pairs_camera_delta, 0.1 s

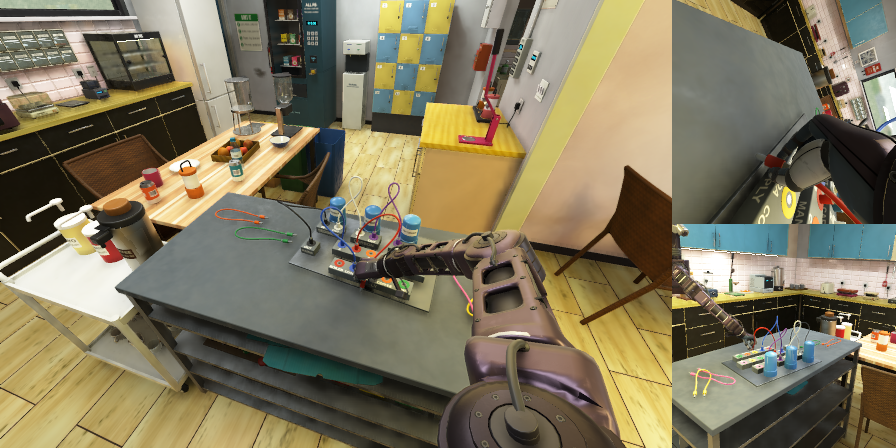R 83 176 818, -1 51 86, -99 -14 7, 4, tips 13 28 104, 13 51 105, 6 37 62, -8 34 55, -18 33 50. Base. Head -37 38. Camera 685, 0 -79 -62

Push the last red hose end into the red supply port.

position x=+1 y=-9 z=-11 rotation rx=+0.0 ry=+0.0 rz=-0.1 grip=-4 thumb thumb_x=+2 thumb_y=+13 thumb_z=-4 index index_x=+2 index_y=-13 index_z=-5 middle middle_x=+0 middle_y=+0 middle_z=-3 ring ring_x=+0 ring_y=+0 ring_z=-3 little little_x=+0 little_y=+0 little_z=-2 | base forward=+0 left=+0 turn_left=+0.0 | head pan=-0.1 tilt=+0.0
